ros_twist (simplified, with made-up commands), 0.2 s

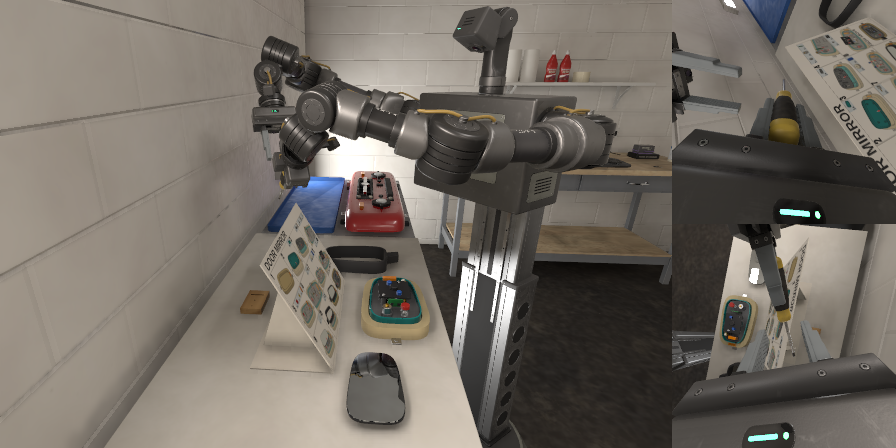R 553 -229 438, 13 51 -85, 97 -26 0, 46. L 570 -159 395, -21 -79 -58, 16 56 -81, 29. Base. Camera 987 677 625, -52 -78 -35, -83 55 0

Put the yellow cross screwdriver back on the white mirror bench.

right_twist: {linear: {x: 0.000, y: 0.000, z: 0.000}, angular: {x: 0.00, y: 0.00, z: 0.00}}
right_gripper: {position: 0.046}
left_twist: {linear: {x: 0.002, y: -0.001, z: -0.001}, angular: {x: 0.00, y: 0.02, z: 0.00}}
left_gripper: {position: 0.000}
cmd_vel: {linear: {x: 0.000, y: 0.000}, angular: {z: 0.00}}
